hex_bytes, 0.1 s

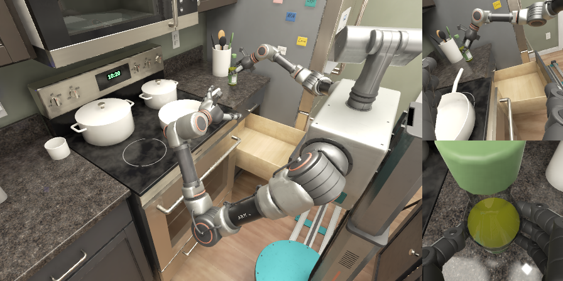R 144 602 1464, -69 64 34, 44 -1 90, 54, tips 0 -34 145, 23 34 147, 0 37 146, -23 34 147. L 50 471 823, 46 16 87, 77 42 -49, 126, tips 0 76 145, 23 -74 147, 0 -74 147, -23 -74 147. Base. Camera 1657, 0 62 78, 100 0 0

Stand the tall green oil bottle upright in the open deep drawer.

75D7B37177E27F7809B0E800800800800800800800800800800800800800800800800800800000800800800800800800800800800800800800800800800
